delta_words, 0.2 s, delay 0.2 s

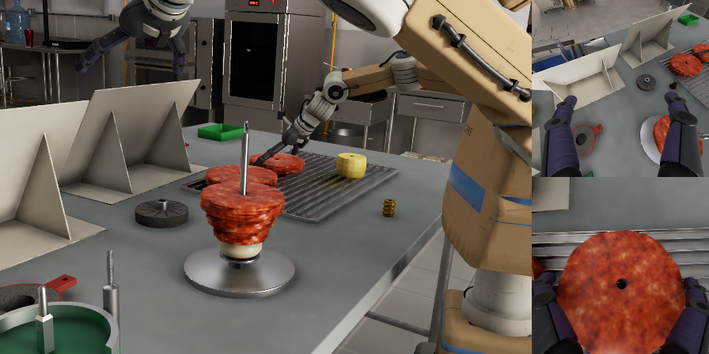R 47 393 1557, -50 79 36, 60 0 80, 126, tips 0 -96 132, 0 96 133. L -196 69 812, -44 61 66, 84 0 55, 126, tips 0 75 146, 0 -74 147. Base. Camera 1267, 2 27 96, 100 -6 0

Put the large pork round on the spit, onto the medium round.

R right 0 close 9t500528513i500461515 L right 0 tipaway 0 B500500500
